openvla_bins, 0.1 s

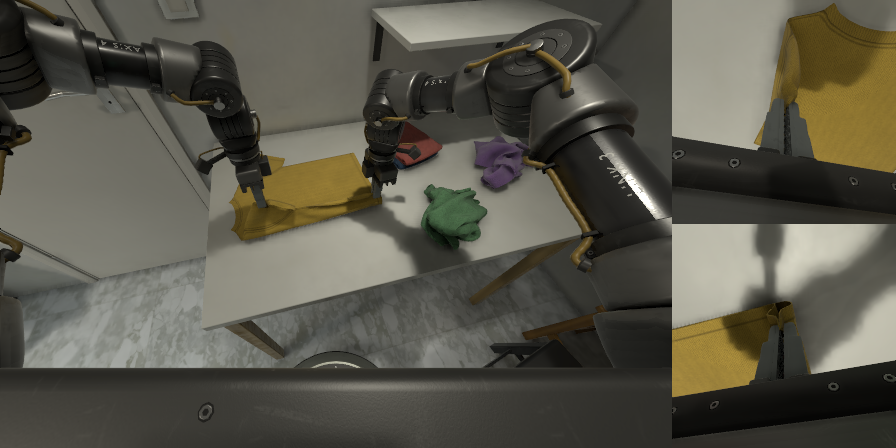R 117 -93 709, 2 62 79, 29 75 -60, 3. L -188 -57 606, 5 70 72, -29 -68 68, 3. Base. Head 0 54. Camera 573, 0 -58 -81

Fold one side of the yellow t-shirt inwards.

127 125 130 127 128 128 0 125 121 135 126 128 128 0 128 128 128 128 128
